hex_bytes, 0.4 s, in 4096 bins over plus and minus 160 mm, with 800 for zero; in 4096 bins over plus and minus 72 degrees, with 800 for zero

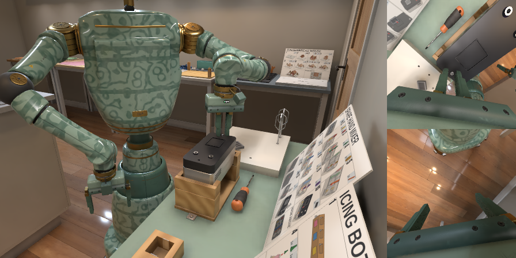R -281 566 679, 0 100 0, 96 0 29, 110. L 94 310 724, -1 100 0, -99 -1 -14, 18. Base. Camera 1283, 0 38 92, 100 0 0

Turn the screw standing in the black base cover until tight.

8008008008008008000008068057FE7FD7FD2B0D6C800800800
